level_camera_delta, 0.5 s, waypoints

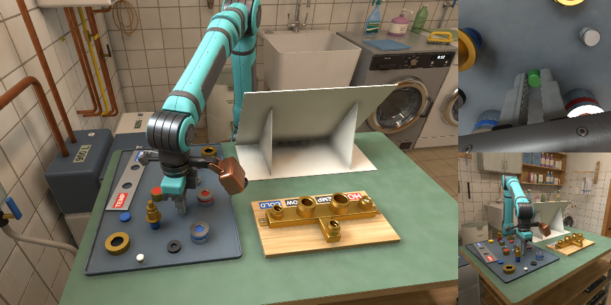R -122 536 516, 0 100 0, 11 0 99, 15. Base. Camera 1392, 0 58 82, 100 0 0

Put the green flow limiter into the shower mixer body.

R547449488500500500496 B500500500
